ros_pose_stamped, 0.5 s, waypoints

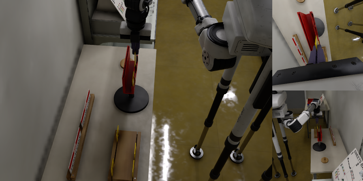R 558 -20 1091, 0 1 -100, -100 2 0, 2. Base. Camera 507 808 1845, 4 -64 -77, -100 -6 1
pose: {position: {x: 0.5577, y: -0.0204, z: 1.0908}, orientation: {x: -0.698, y: 0.716, z: 0.003, w: 0.005}}
gripper: {position: 0.0017}
base: {forward: 0.0000, left: 0.0000, turn_left: 0.000}

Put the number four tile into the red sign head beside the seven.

pose: {position: {x: 0.5593, y: -0.0443, z: 1.0408}, orientation: {x: -0.699, y: 0.715, z: 0.002, w: 0.003}}
gripper: {position: 0.0000}
base: {forward: 0.0001, left: 0.0001, turn_left: 0.000}
